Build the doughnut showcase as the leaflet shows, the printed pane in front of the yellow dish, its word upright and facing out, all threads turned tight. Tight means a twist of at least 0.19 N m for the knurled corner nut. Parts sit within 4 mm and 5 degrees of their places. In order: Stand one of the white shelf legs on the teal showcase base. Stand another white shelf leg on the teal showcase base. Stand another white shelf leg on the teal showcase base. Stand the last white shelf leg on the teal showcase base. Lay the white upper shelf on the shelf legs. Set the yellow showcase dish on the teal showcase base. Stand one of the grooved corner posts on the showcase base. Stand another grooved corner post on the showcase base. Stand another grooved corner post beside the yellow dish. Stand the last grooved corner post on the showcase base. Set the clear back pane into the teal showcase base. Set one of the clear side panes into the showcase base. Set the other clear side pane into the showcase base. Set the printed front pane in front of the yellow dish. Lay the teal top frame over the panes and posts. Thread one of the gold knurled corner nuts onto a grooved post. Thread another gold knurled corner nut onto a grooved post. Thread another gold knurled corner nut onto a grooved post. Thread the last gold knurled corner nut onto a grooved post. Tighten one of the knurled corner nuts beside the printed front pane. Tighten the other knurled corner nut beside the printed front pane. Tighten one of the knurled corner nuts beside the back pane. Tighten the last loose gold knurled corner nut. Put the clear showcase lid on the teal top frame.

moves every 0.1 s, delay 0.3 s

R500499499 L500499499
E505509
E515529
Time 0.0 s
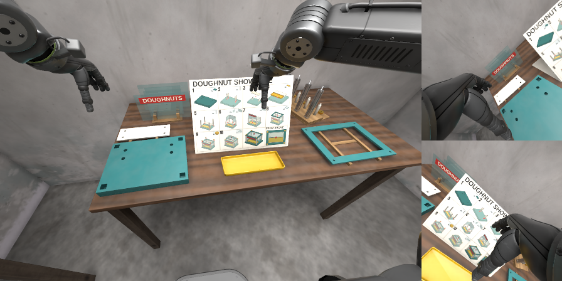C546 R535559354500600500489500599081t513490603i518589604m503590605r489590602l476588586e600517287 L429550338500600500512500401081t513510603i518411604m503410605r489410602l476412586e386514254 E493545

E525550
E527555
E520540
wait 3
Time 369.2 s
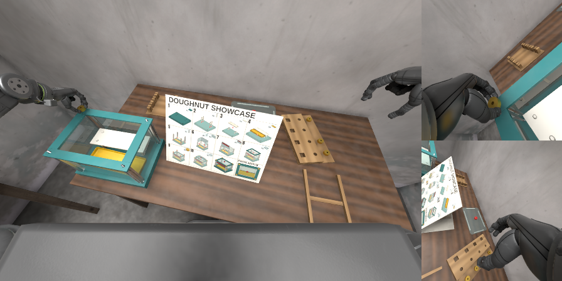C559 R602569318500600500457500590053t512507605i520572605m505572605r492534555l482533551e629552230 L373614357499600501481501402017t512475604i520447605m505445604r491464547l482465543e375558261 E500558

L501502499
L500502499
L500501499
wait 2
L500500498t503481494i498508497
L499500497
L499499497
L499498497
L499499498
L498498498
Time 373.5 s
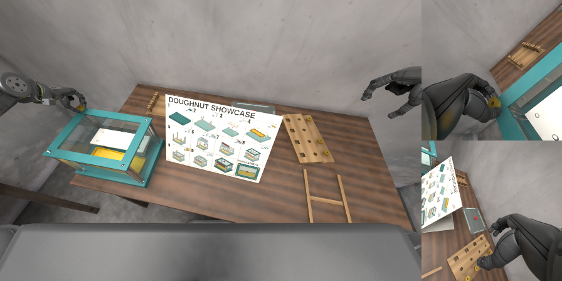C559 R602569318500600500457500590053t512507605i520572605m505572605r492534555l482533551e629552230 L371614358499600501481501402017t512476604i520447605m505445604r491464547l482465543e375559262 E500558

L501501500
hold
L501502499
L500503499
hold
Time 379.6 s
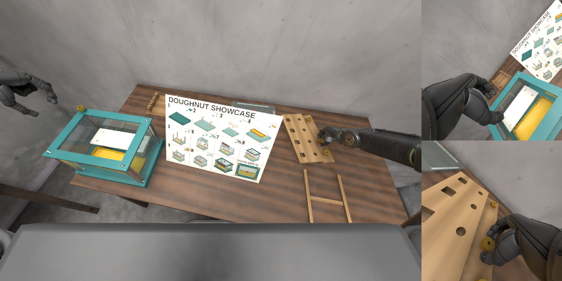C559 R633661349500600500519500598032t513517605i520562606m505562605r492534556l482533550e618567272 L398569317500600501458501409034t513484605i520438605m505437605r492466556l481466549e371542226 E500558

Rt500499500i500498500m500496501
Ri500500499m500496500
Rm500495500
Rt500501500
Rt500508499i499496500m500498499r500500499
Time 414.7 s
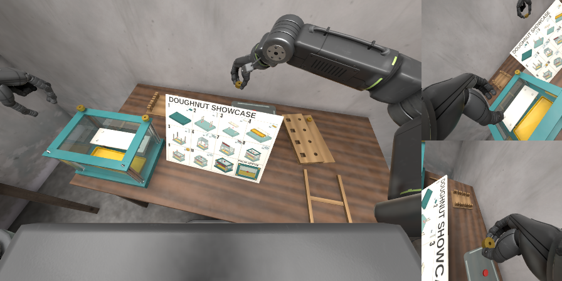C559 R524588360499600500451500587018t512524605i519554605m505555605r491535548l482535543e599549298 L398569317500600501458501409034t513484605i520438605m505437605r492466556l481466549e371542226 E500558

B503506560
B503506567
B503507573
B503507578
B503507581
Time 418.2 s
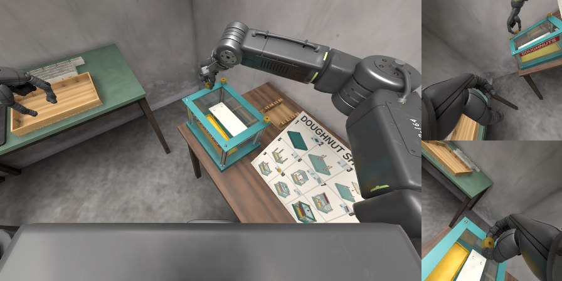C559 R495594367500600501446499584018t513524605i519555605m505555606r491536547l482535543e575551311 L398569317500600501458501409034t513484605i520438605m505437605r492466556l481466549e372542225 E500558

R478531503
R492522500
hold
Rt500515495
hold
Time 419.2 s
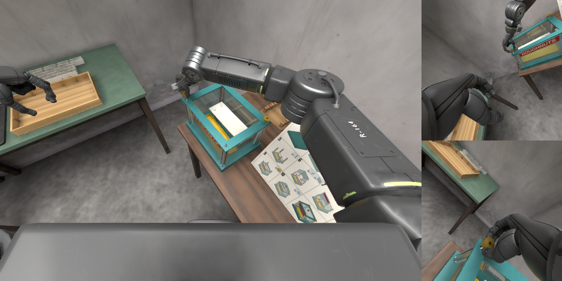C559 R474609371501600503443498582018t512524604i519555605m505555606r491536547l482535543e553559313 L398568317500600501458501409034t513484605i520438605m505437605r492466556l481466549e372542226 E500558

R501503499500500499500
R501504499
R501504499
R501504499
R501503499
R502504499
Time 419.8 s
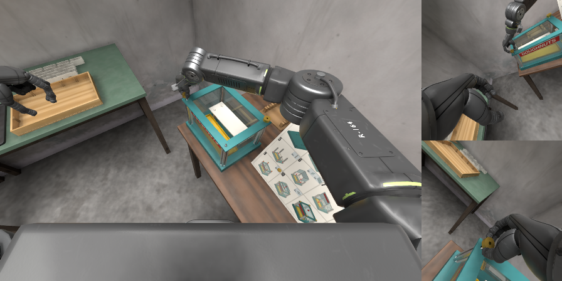C559 R474610371501600503443498582018t512524604i519555605m505555606r491536547l482535543e553560313 L398568317500600501458501409034t513484605i520438605m505437605r492466556l481466549e372542226 E500558

R501499499
hold
hold
hold
hold
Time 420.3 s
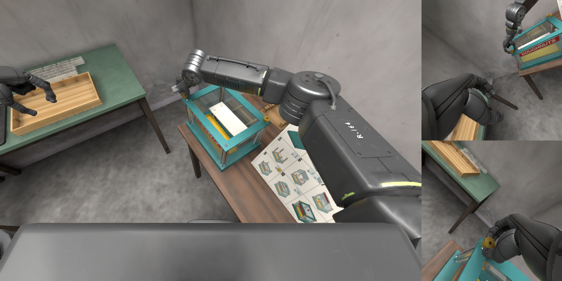C559 R474611372501600503443498582018t512524604i519555605m505555606r491536547l482535543e552560313 L398568317500600501458501409034t513484605i520438605m505437605r492466556l481466549e372542226 E500558

hold
hold
R502500498t502519494i499492498m500488495
R502501498t502520493
Ri499491498
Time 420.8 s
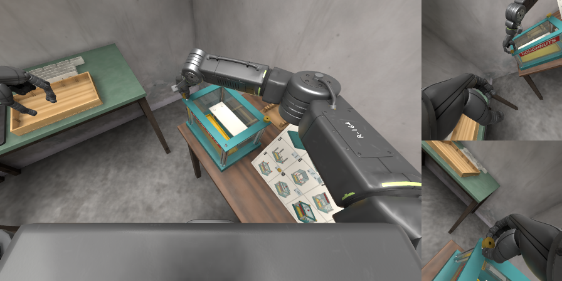C559 R474610372502600503443499582018t512524604i519555605m505555606r491536547l482535543e552560313 L398568317500600501458501409034t513484605i520438605m505437605r492466556l481466549e372542226 E500558

R501501499m499488495
hold
hold
R502500498
R502499498
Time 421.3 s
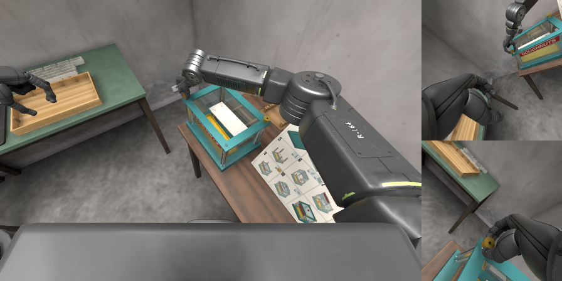C559 R474611371501600503443498582017t513525604i520554605m506555605r491536547l482535543e553560313 L398568317500600501458501409034t513484605i520438605m505437605r492466556l481466549e372542226 E500558

R501499498
R500498499
R500498500
R501499500
R501500499
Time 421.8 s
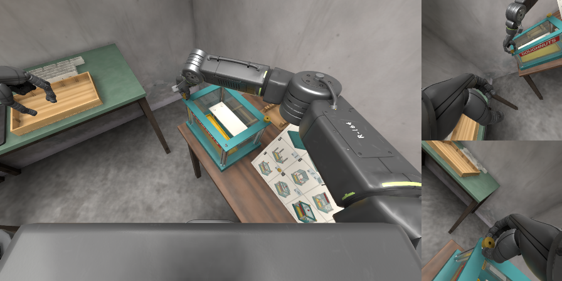C559 R475611371502600503443499582017t513524604i520554605m506555605r491536547l482535543e553560313 L398568317500600501458501409034t513484605i520438605m505437605r492466556l481466549e372542226 E500558

R501501498
R501502498
R501502499
hold
hold
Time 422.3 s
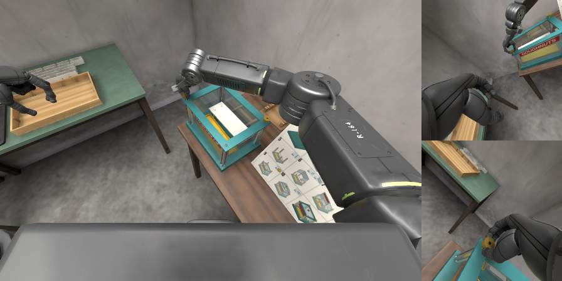C559 R474611372502600503443499582017t513524604i520554605m506555605r491536547l482535543e552560313 L398568317500600501458501409034t513484605i520438605m505437605r492466556l481466549e372542226 E500558

R503500500
R502499499
R502500499
hold
R501501499
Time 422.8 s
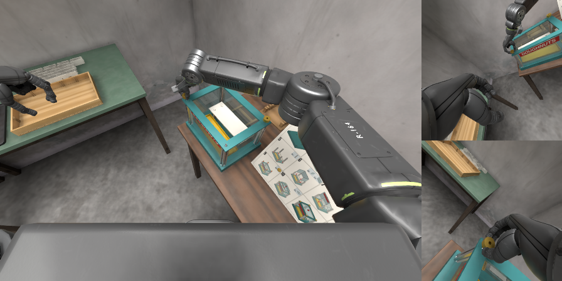C559 R474611372501600503443498582017t513525604i520554605m506555605r491536547l482535543e552561313 L398568317500600501458501409034t513484605i520438605m505437605r492466556l481466549e372542226 E500558

R501502499
R502502499
R503500498
hold
R502500499
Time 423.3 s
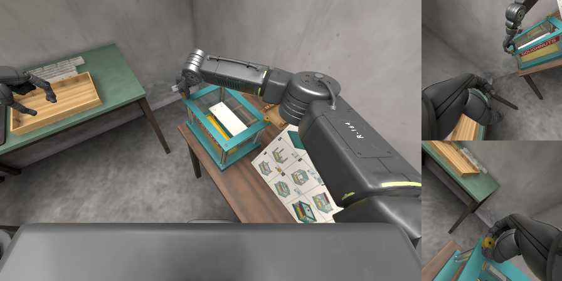C559 R474611372501600503443498582017t513525604i520554605m506555605r491536547l482535543e552561313 L398568317500600501458501409034t513484605i520438605m505437605r492466556l481466549e372542226 E500558

R501501499
hold
hold
hold
R501499497
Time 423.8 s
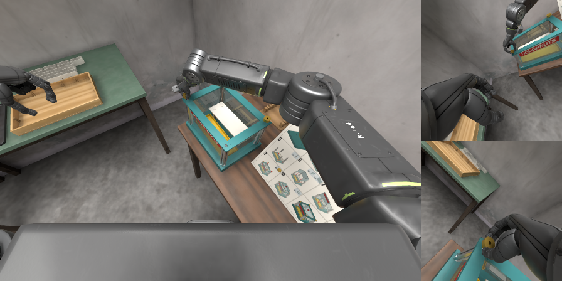C559 R475611372501600503443498582017t513525604i520554605m506555605r491536547l482535543e553561313 L398568317500600501458501409034t513484605i520438605m505437605r492466556l481466549e372542226 E500558

hold
hold
R500498499
R500499499
R500500498
hold
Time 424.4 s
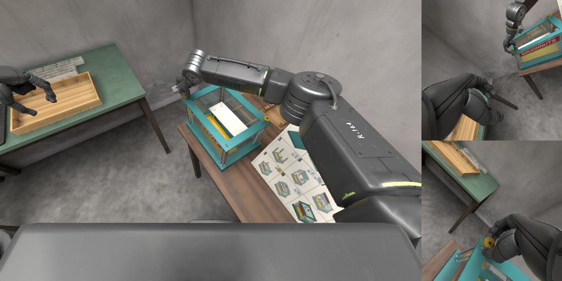C559 R475611371502600503443499582017t513525604i520554605m506555605r491536547l482535543e553561313 L398568317500600501458501409034t513484605i520438605m505437605r492466556l481466549e372542226 E500558

R501501498
hold
Rt503520493i498491496
R501501499
R501501500
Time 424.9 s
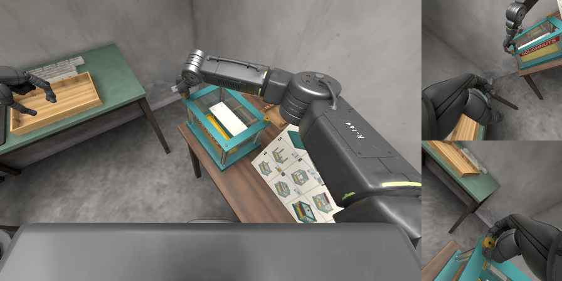C559 R474611371502600503443499582017t513524604i520554605m506555605r491536547l482535543e553561313 L398568317500600501458501409034t513484605i520438605m505437605r492466556l481466549e372542226 E500558

R500499500
R499499500
R500498500
R500498501
R502499500
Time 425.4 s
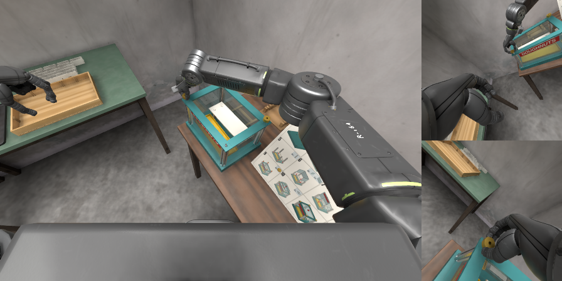C559 R474611371502600503443499582017t514524604i519554604m506554605r491536547l482535543e552561313 L398568317500600501458501409034t513484605i520438605m505437605r492466556l481466549e372542226 E500558

R502500500t500518495i499493498m499491497
R502501499t499514496i499494499m499493498
hold
R501502499m500492497
Rt499516495i499492498m500491496
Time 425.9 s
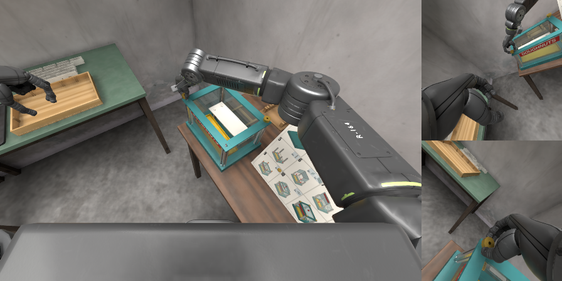C559 R474611372502600503443499582017t514524604i519554604m505554605r491536547l482535543e552561313 L398568317500600501458501409034t513484605i520438605m505437605r492466556l481466549e372542226 E500558

R502501499t500518494i499491497m500490496
R503499500t500520493i499490497m500489496
R503499501
hold
R503498500
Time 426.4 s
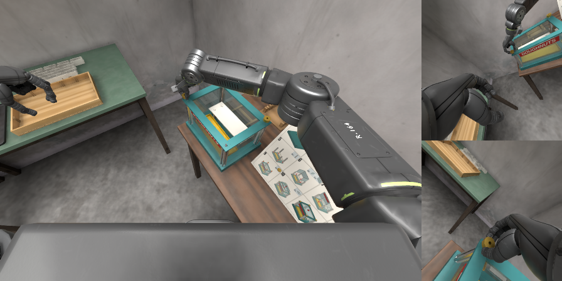C559 R474611372501600503443498582017t514524604i519554605m505554605r491536547l482535543e552561313 L398568317500600501458501409034t513484605i520438605m505437605r492466556l481466549e372542226 E500558

hold
R502498498
R502498497
hold
R502500498
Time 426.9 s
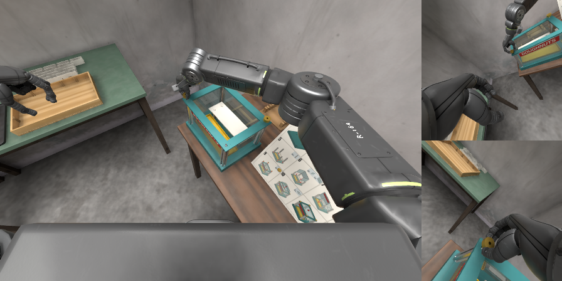C559 R475610372502600503443499582017t513524604i520554605m505555606r491536547l482535543e552561313 L398568317500600501458501409034t513484605i520438605m505437605r492466556l481466549e372542226 E500558

hold
R501502499
R501502499
R501502499
R501502498
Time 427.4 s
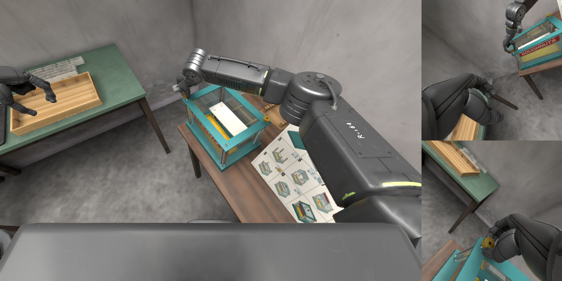C559 R475610372502600503443499582017t513524604i520554605m505555606r491536547l482535543e553561313 L398568317500600501458501409034t513484605i520438605m505437605r492466556l481466549e372542226 E500558

R501502498
R501502498t499520493
R501502499
R501502499
R501502499
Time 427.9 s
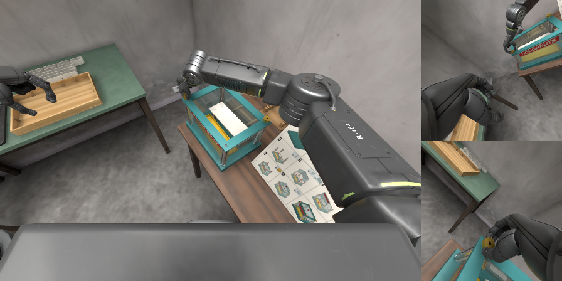C559 R475612372502600503443499582017t513524604i520554605m505555606r491536547l482535543e553561313 L398568317500600501458501409034t513484605i520438605m505437605r492466556l481466549e372542226 E500558

R501502499
R502502499
R502503499
Rt502520493m500488494
hold
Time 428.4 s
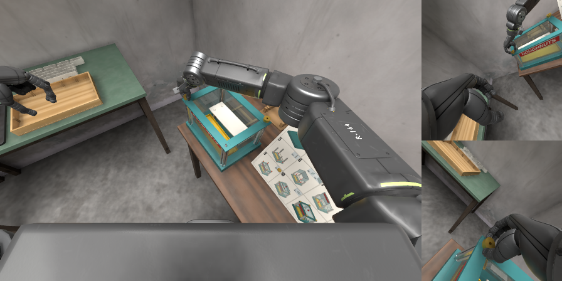C559 R475613372501600503443498582017t511525604i520554605m505555606r491536547l482535543e553562313 L398568317500600501458501409034t513484605i520438605m505437605r492466556l481466549e372542226 E500558

R501503499500500500500
R501502499
hold
R501499499
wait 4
R501500499t503518494i499492497m499490496
Rt501508498i499497499m500495499
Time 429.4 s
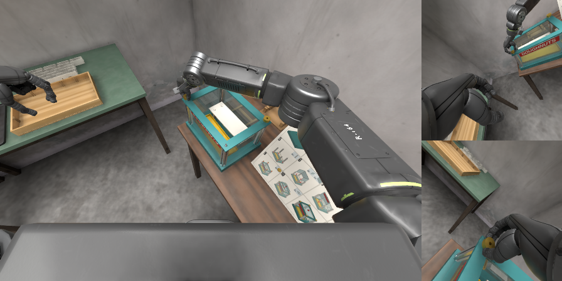C559 R475613372501600503443498582017t512524604i520554605m506555605r491536547l482535543e553562313 L398568317500600501458501409034t513484605i520438605m505437605r492466556l481466549e372542226 E500558

Rt499500500i500501500m501500500
Rt500499500m500501500
Rt500499500i500502500m500502500
Rt500498500i500502500m500502500
Rt500497500i500504500m500504500
Rt501493500i500506501m500506500r500498502l500498502
Rt501494500r500499503l500499502
Rt501497500r500498506l500498505
Ri500502500m499501500r500500504
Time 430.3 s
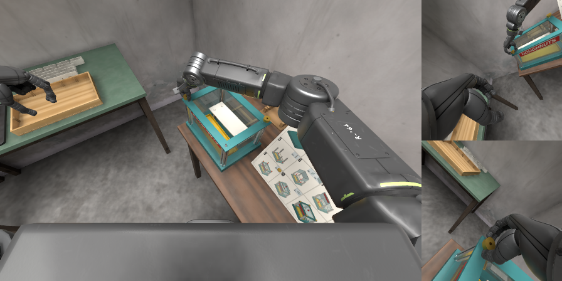C559 R475613372501600503443498582026t512520605i520558605m506559605r491536547l482535543e553562313 L398568317500600501458501409034t513484605i520438605m505437605r492466556l481466549e372542226 E500558

Rm499500500r500500502l500500503
Rr500500502l501500501
Rl501500501
hold
R501493499r500500502l500500501
R502485499l500500501
R508477498500502500500
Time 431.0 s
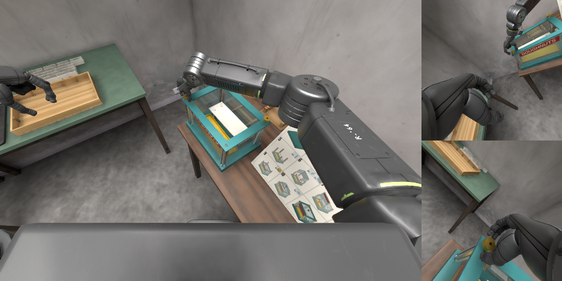C559 R475613372501600503443498582034t513516605i520563606m505563606r491534554l482533549e553562313 L398568317500600501458501409034t513484605i520438605m505437605r492466556l481466549e372542226 E500558

R516472498500504500500
R531475496500507500500
R547481496500510500500
R559489495500512501500e550494494
R565496495499512501500e552495491
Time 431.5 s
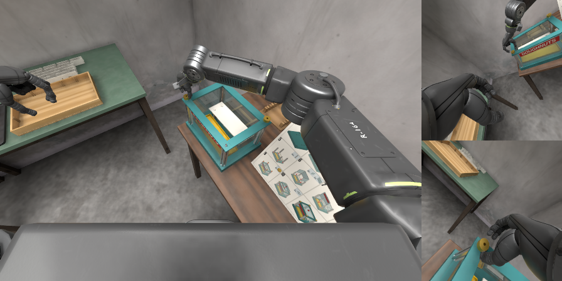C559 R477607372501600503444498583034t513516605i520563606m505563606r491534555l482533550e555559313 L398568317500600501458501409034t513484605i520438605m505437605r492466556l481466549e372542226 E500558

R566501495499513500500
R566504495499513500500
R566506495499513500500
R566507495499513500500
R565508494499512500500
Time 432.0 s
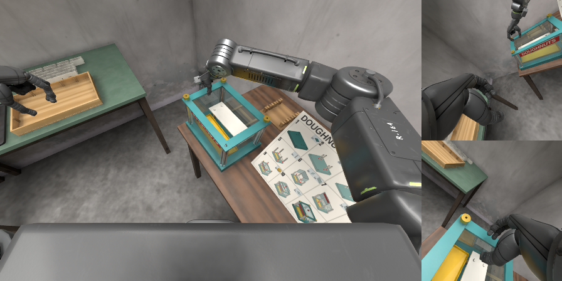C559 R498602371501600503458498591034t513516605i520563606m505563606r491534555l482533550e574557310 L398568317500600501458501409034t513484605i520438605m505437605r492466556l481466549e372542226 E500558

R563509495499512500500e540500477
R554508495499510500500
R543507496499508500500
R528504497499506500500
hold
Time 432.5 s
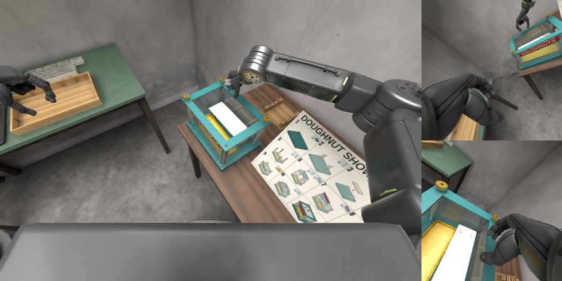C559 R524605369501600502474498597034t513516605i520563606m505563606r491534555l482533550e593558302 L398568317500600501458501409034t513484605i520438605m505437605r492466556l481466549e372542226 E500558

hold
R502500499
hold
hold
B500500499
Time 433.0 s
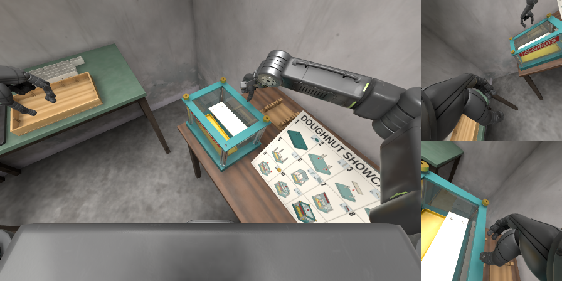C559 R535607368501600501482499598034t513516605i520563606m505563606r491534555l482533550e599558298 L398568317500600501458501409034t513484605i520438605m505437605r492466556l481466549e372542226 E500558

B501498493
R501499499 B502496482
B502494469
B503492458
B504489448
B505487439
B505485432
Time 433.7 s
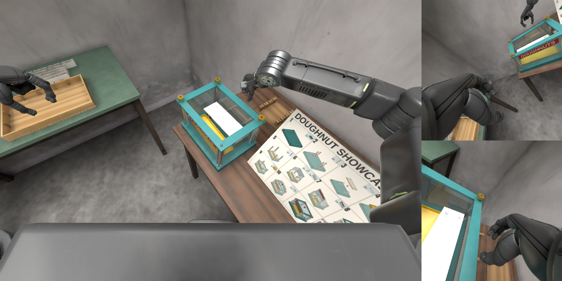C559 R536607368501600501482499598034t513516605i520563606m505563606r491534555l482533550e600558298 L398568317500600501458501409034t513484605i520438605m505437605r492466556l481466549e372542226 E500558

B505484426
B505483421
B505483418
B506483418
B506483419
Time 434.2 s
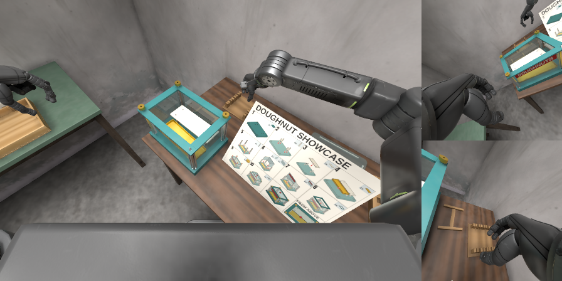C559 R536607368501600501482499598034t513516605i520563606m505563606r491534555l482533550e600558297 L398568317500600501458501409034t513484605i520438605m505437605r492466556l481466549e372542226 E500558

B505484422
B505485427
B505486433
B504487441
B503490450
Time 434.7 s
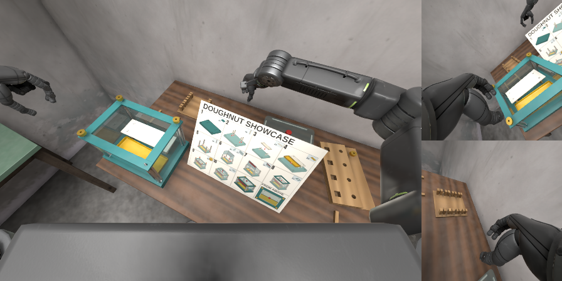C559 R535607368501600501482499598034t513516605i520563606m505563606r491534555l482533550e599558297 L398568317500600501458500409034t513484605i520438605m505437605r492466556l481466549e372542225 E500558

B503492461
B503494472
B502497485
hold
hold
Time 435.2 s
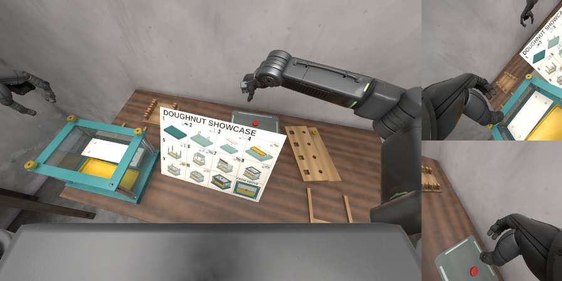C559 R535607368501600501482499598034t513516605i520563606m505563606r491534555l482533550e599558297 L398568317499600501458500409034t513484605i520438605m505437605r492466556l481466549e371542226 E500558

hold
hold
hold
hold
hold
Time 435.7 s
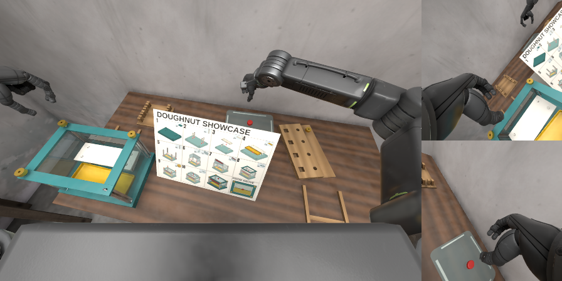C559 R536607368501600501482499598034t513516605i520563606m505563606r491534555l482533550e600558298 L398568317500600501458501409034t513484605i520438605m505437605r492466556l481466549e372542226 E500558

hold
R514504498500503500500
R529510498500506500500
R547516497500509500500
R557520497500511500500
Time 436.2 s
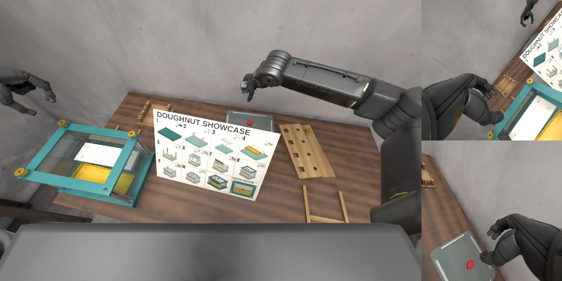C559 R535607368501600501482499598034t513516605i520563606m505563606r491534555l482533550e599558298 L398568317500600501458501409034t513484605i520438605m505437605r492466556l481466549e372542226 E500558

R563523496500512500500
R564524496500512500500e524503474
R565524496500512500500
R565524496500512500500
R565525496500513500500
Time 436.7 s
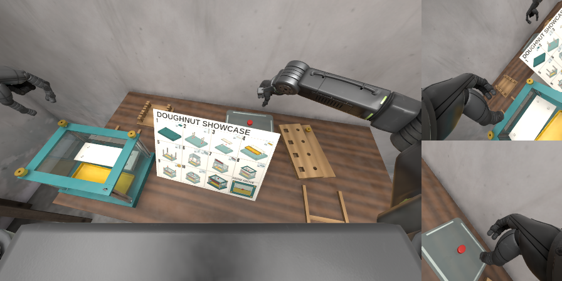C559 R555615367501600501496499600034t513516605i520563606m505563606r491534555l482533550e607560290 L398568317500600501458501409034t513484605i520438605m505437605r492466556l481466549e371542226 E500558

R564525496500513500500
R563526497500513500500
R563527497500513500500
R563528497500513500500e506504489
R563529496500512500500e504504492
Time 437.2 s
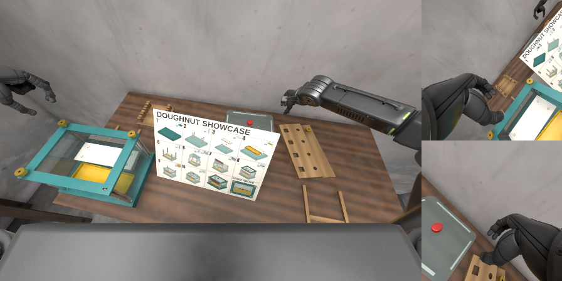C559 R581625366501600500513500599034t513516605i520563606m505563606r491534555l482533550e615562280 L398568317500600501458501409034t513484605i520438605m505437605r492466556l481466549e371542226 E500558

R562530496500512500500
R561531496501512500500
R556534496501513500500
R550537497501512500500
R535536498500509499500
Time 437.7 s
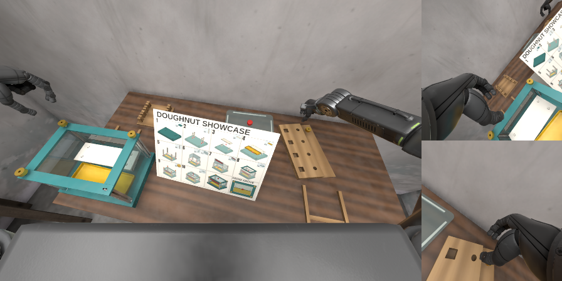C559 R607637366500600500530500595034t513516605i520563606m505563606r491534555l482533550e617564276 L398568317500600501458501409034t513484605i520438605m505437605r492466556l481466549e371542226 E500558

R519533499
R507522499
hold
hold
hold
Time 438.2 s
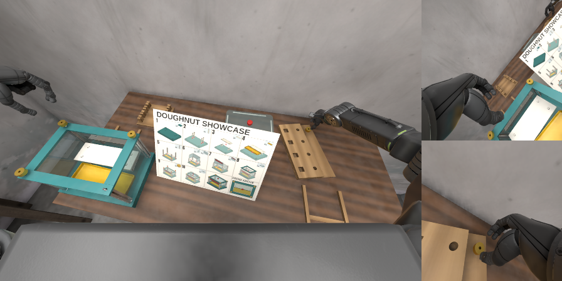C559 R622651365500600500543500590034t513516605i520563606m505563606r491534555l482533550e614570277 L398568317499600501458501409034t513484605i520438605m505437605r492466556l481466549e371542226 E500558

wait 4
R499499499
hold
R499499499
hold
hold
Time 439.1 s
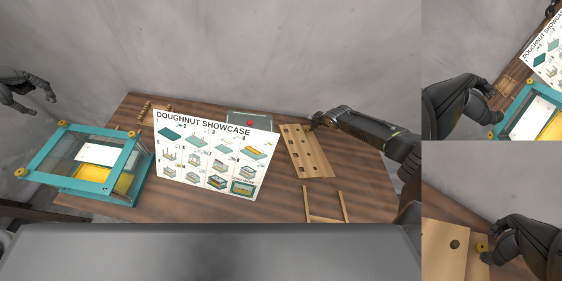C559 R623653365500600500543500590034t513516605i520563606m505563606r491534555l482533550e613572278 L398568317500600501458501409034t513484605i520438605m505437605r492466556l481466549e371542226 E500558

R500507499500501500500
R500514500
R500518500
R500517500
R500511499
R500506498
hold
